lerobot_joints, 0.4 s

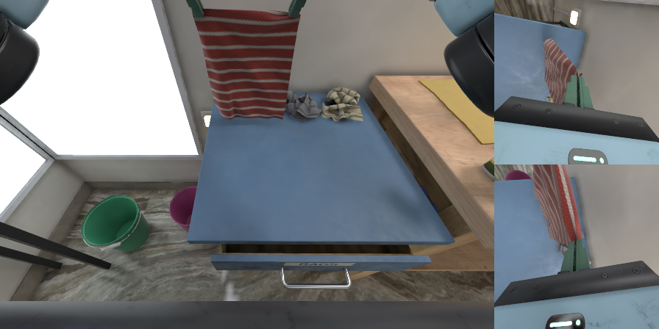R joints 135 6 -66 36 -107 87 -63, 744 -107 448, 46 18 -87, 89 0 46, 2. L joints 137 7 -75 35 82 -85 -63, 745 110 448, 45 -18 -87, 89 0 46, 2. Torso joints 355. Base. Head 0 52. Camera 207 0 570, 62 0 -79, 0 -100 0
{"right_j1.pos": 134.8, "right_j2.pos": 6.0, "right_j3.pos": -66.4, "right_j4.pos": 36.2, "right_j5.pos": -106.6, "right_j6.pos": 87.0, "right_j7.pos": -63.0, "right_grip.pos": 2, "left_j1.pos": 137.3, "left_j2.pos": 6.8, "left_j3.pos": -74.6, "left_j4.pos": 35.4, "left_j5.pos": 81.6, "left_j6.pos": -84.7, "left_j7.pos": -63.0, "left_grip.pos": 2, "t1.pos": 355.5, "forward.pos": 0.0, "left.pos": 0.0, "turn_left.pos": 0.0, "pan.pos": 0.0, "tilt.pos": 51.9}

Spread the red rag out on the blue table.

{"right_j1.pos": 131.7, "right_j2.pos": 9.9, "right_j3.pos": -66.9, "right_j4.pos": 45.5, "right_j5.pos": -107.0, "right_j6.pos": 86.8, "right_j7.pos": -58.3, "right_grip.pos": 3, "left_j1.pos": 134.6, "left_j2.pos": 10.9, "left_j3.pos": -74.8, "left_j4.pos": 44.6, "left_j5.pos": 80.5, "left_j6.pos": -83.9, "left_j7.pos": -58.2, "left_grip.pos": 5, "t1.pos": 355.5, "forward.pos": 0.0, "left.pos": 0.0, "turn_left.pos": 0.0, "pan.pos": 0.0, "tilt.pos": 51.9}
